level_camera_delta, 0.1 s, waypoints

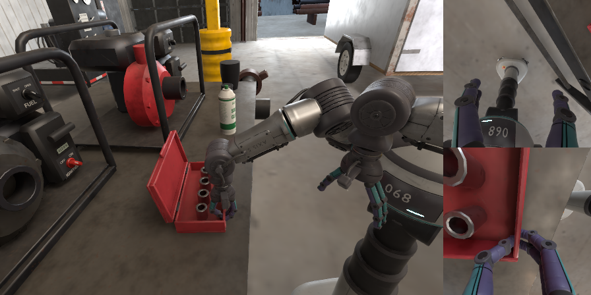R -16 441 379, 0 100 0, 99 0 14, 0, tips 0 -6 95, 8 6 97, -8 4 96. L 199 297 274, 0 100 0, -60 0 80, 83, tips 0 50 96, 8 -49 97, -8 -49 97. Camera 473, -3 54 84, 100 5 0

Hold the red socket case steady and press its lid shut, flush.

R501496499500502500500t500508495i500492496m500493497 L485510504500514513496t500494500i500506500m500506500
